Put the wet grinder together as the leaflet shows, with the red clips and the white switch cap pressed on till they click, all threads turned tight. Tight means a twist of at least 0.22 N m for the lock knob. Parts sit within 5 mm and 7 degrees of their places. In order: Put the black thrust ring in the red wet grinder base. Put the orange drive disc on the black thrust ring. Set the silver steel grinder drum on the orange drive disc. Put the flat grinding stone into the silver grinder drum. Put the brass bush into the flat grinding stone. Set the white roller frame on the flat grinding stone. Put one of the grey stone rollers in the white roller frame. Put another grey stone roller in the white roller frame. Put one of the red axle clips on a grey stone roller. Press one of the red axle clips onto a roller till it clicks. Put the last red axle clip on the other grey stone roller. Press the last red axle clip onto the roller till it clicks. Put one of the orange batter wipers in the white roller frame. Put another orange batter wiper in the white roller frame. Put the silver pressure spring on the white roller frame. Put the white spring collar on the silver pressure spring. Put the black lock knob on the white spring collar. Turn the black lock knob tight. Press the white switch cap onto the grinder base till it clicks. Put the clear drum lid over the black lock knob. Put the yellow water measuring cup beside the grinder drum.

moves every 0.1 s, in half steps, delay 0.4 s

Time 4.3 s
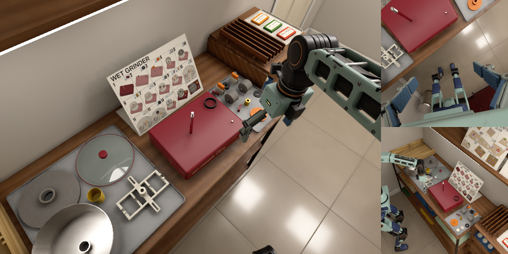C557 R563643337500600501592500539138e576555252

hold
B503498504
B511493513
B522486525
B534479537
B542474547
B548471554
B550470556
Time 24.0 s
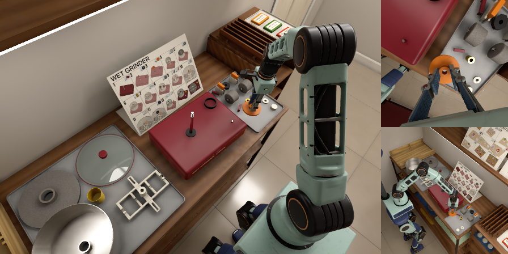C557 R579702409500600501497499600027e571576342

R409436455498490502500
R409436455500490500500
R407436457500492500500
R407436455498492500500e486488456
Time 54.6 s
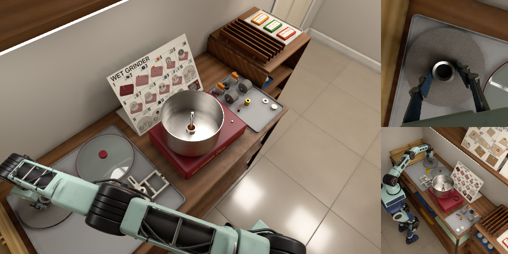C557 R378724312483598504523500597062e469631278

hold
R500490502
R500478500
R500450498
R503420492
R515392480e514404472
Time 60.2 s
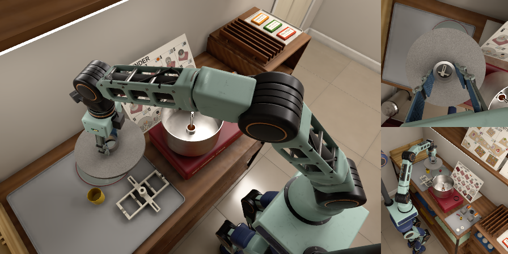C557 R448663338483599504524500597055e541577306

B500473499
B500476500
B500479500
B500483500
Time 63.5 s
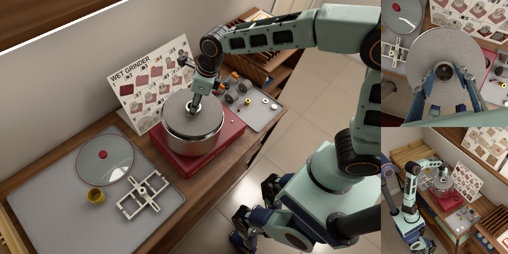C557 R513666376485599504524500597055e591559331

R502560498
R504570499
R502566498
R502546498e469518504
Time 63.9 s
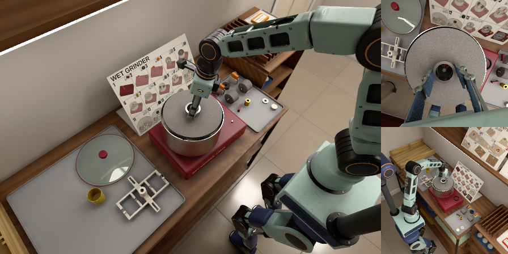C557 R512670376484599504524500597055e589560331

R504526499e480512499
R502506500e492504501
Re498502502
hold
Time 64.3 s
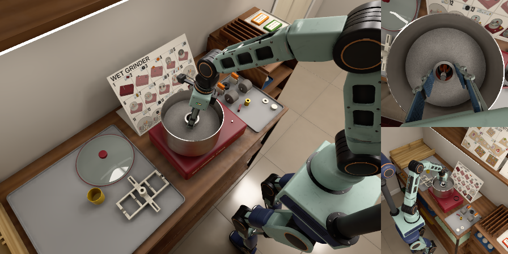C557 R512686376484599504524500597055e583564334

hold
hold
hold
R501498496500502500500
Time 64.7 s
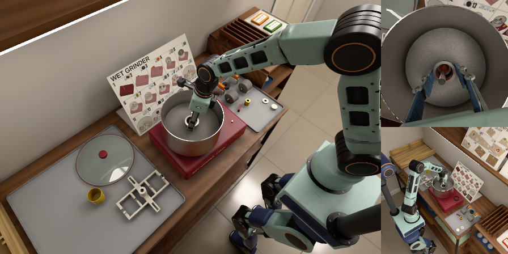C557 R513689376485599504524500597055e579565334

R501506494
R501510494
R500508498
R502502500
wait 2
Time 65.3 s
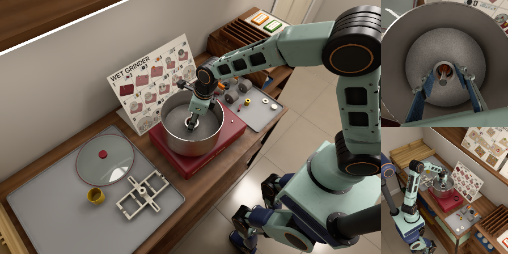C557 R512691375485599504524500597055e579566334

R502492500
R502486500
R500480502
R500474500
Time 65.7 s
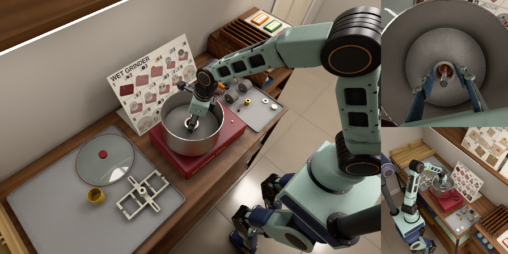C557 R512692375485599504524500597055e578566334

hold
hold
R500492500
hold
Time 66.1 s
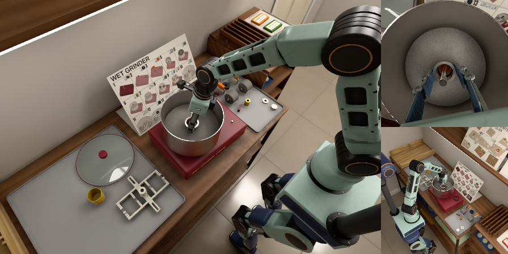C557 R512690376485599504524500597055e579566334

hold
hold
R500498500
R500506502500498498500
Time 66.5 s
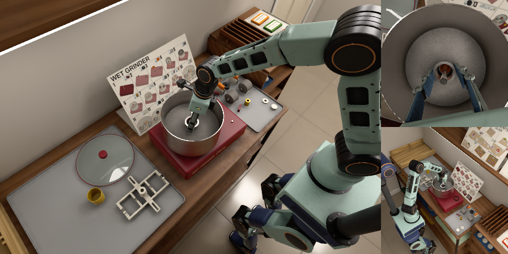C557 R512690375485599504524500597055e579565334

R500508502
R502506500
R502500498
hold
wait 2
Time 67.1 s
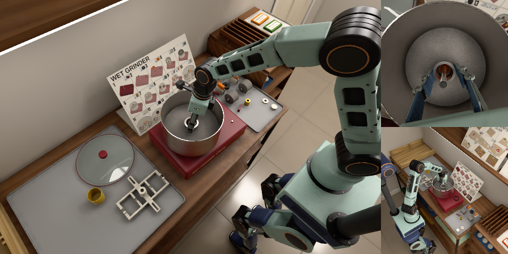C557 R512692376486599504524500597055e577567335

R502504498
R502516498
R502518498
R502512500
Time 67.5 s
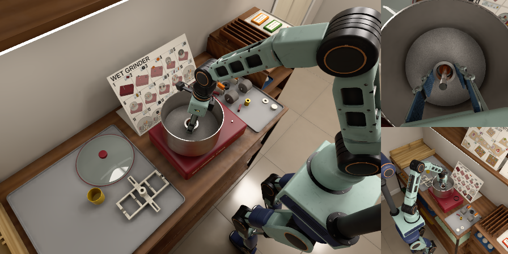C557 R512693376486599504524500597055e577567335

R502502500
R502496500
hold
hold
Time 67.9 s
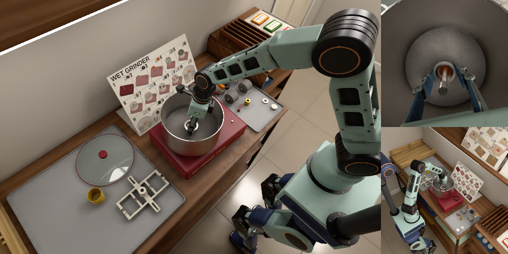C557 R512697375486599503523500597055e575568336

R502498500500500500512
hold
hold
hold
hold
